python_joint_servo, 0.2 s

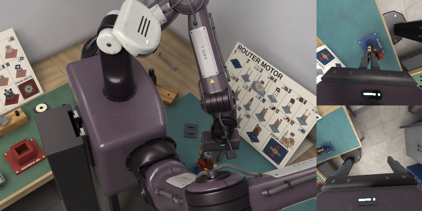R joints 4 141 -7 97 -81 50 96, 368 -492 458, 0 0 -100, 0 -100 0, 110. L joints 128 -8 -128 114 -37 20 -80, 341 -44 183, 0 0 -100, -95 30 0, 9. Torso joints 856. Base. Camera -113 -636 1269, 25 61 -75, 92 -39 0
right.servo_j([0.075, 2.463, -0.118, 1.697, -1.415, 0.879, 1.680])
right.gripper.move(0.110)
left.servo_j([2.236, -0.133, -2.232, 1.982, -0.648, 0.345, -1.399])
left.gripper.move(0.009)
torso.move(0.856)
base.move(0.000, 0.000, 0.000)

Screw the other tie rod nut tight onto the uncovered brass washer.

right.servo_j([0.076, 2.461, -0.119, 1.700, -1.414, 0.876, 1.682])
left.servo_j([2.242, -0.140, -2.244, 1.982, -0.632, 0.348, -1.866])
left.gripper.move(0.000)
torso.move(0.857)
